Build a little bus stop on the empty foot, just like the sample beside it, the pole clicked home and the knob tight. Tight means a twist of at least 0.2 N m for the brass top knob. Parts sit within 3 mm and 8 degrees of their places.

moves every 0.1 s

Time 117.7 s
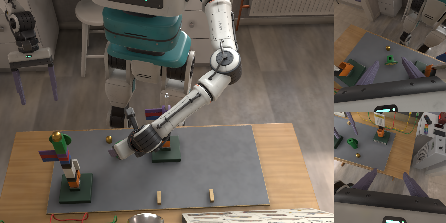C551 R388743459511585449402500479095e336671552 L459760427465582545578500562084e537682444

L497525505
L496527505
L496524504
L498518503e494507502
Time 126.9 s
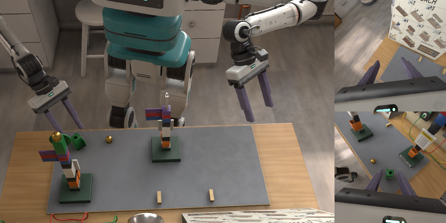C551 R417759438543582462434500425054e342680518 L568720433536584459426500433079e606669502

L501500500
hold
hold
hold
R502511498499501500500
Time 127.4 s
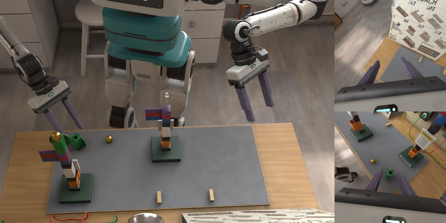C551 R417759437543582461433500425054e342680518 L568720433536584459426500433079e606669502

R504521496499502499500
R504525496
R504523497
R503518498
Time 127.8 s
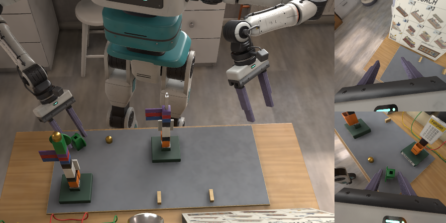C551 R419770436543581461432500426054e345685515 L568720433536584459426500433079e606669502

R502513498500500500466e504504494
R501507499e502499495
R500502499e501500498
R500501500
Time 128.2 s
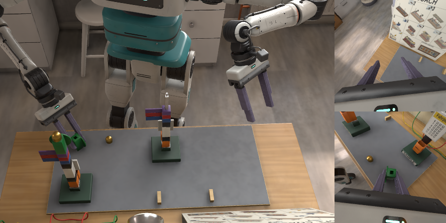C551 R419773435543581461432500426029e346686513 L568720433536584459426500433079e606669502

hold
hold
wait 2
R501489500
R504475500500499501500
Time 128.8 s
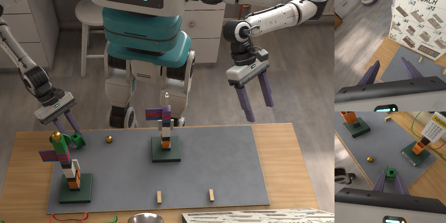C551 R420771436543581461432500426029e345685514 L568720433536584459426500433079e606669502

R513462499500496501500
R524456499500493500500
R534454499500490500500
R539456499500489500500e510483477
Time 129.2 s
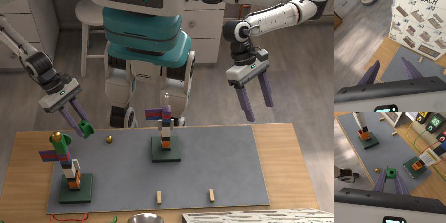C551 R431750435547582466441499419029e346679510 L568720433537584459426500433079e606669502

R542458499500488499500e513482474
R543458499500487499500
R543458499500487500500
R543459499500487500500
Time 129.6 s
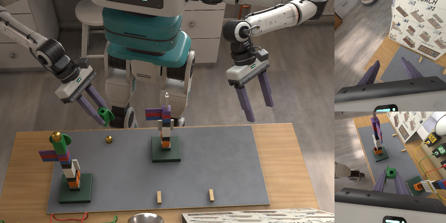C551 R450732435552581475458500409029e353672498 L568720433537584459426500433079e606669502

R542459499500487499500
R542458499500488499500
R542458500500488500500e530480474
R542459500500487500500e533480475
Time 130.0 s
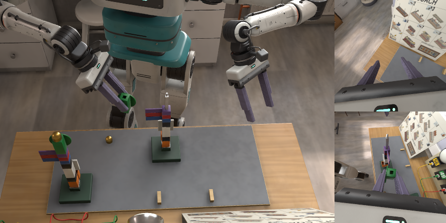C551 R466716435556581485474500403029e365664486 L568720433537584459426500433079e606669502

R542459499499487499500e535483477
R542459499499488499500e538482479
R539462499500489500500
R536466500500490500500
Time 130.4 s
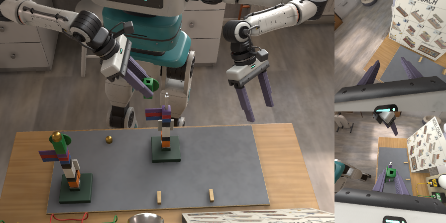C551 R486697435558582497495500400029e382656477 L568720433537584459426500433079e606669502

R531473500499491499500
R525481500499493499500
R518493499500495499500
R513503499500496500500
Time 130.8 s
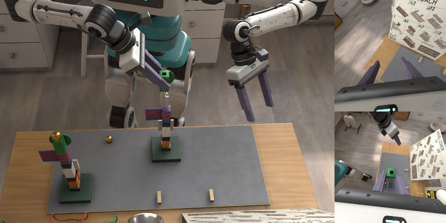C551 R496690435558581502504500400029e395653473 L568720433537584459426500433079e606669502

R507509500
R502510500
R500507500
hold
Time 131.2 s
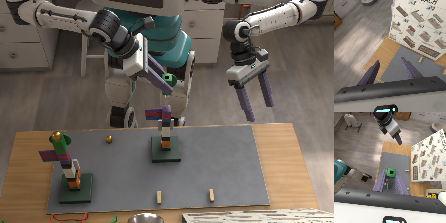C551 R497694435558581503506499400029e396655472 L568720433536584459426500433079e606669502

hold
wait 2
R500500500500499499500
R500502500
R500504500
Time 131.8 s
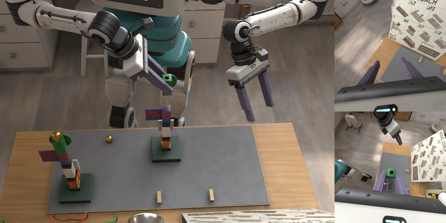C551 R497694435559581504507499400029e396656472 L568720433536584459426500433079e606669502

R500505500501500500500
R500505500
R500505500
R500505500
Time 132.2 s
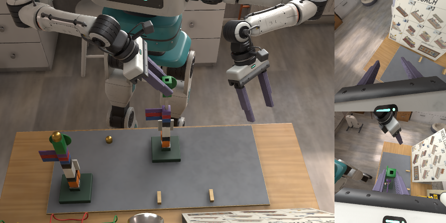C551 R498696435559581504507500400029e396658472 L568720433536584459426500433079e606669502

R500505500e500498500
R500505500
R500505500
R499506500
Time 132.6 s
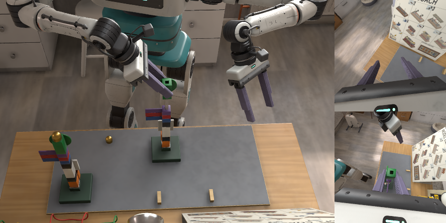C551 R498699435559581504507500400029e396658472 L568720433536584459426500433079e606669502

R499504500
hold
R500500500
hold
hold
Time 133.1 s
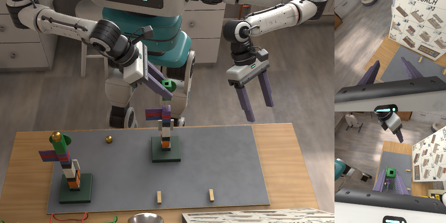C551 R497700435559581504507500400029e395658472 L568720433536584459426500433079e606669502

R500508500
R500517500
R500524500
R500525500
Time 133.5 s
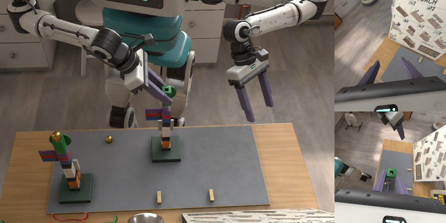C551 R497708435559581505507500400029e395662472 L568720433536584459426500433079e606669502

R500521500499500501500
R500515500
R500508500
hold
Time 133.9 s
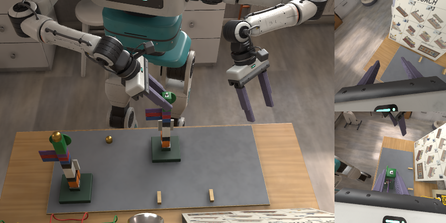C551 R497713435558581504507500400029e394666472 L568720433536584459426500433079e606669502

hold
hold
R500501500500500500519
hold
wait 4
